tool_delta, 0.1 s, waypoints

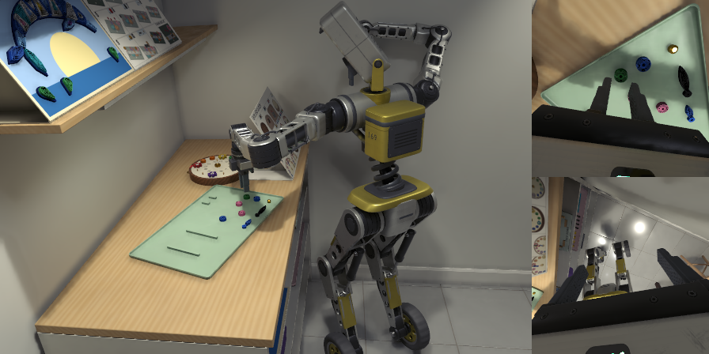R 372 521 1932, 0 100 0, 90 0 43, 110. L -132 770 1512, 0 100 0, 35 0 -94, 29. Base. Camera 823, -3 44 90, 100 7 0

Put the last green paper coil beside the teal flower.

R501500500 L503502509500500499500 B500500500
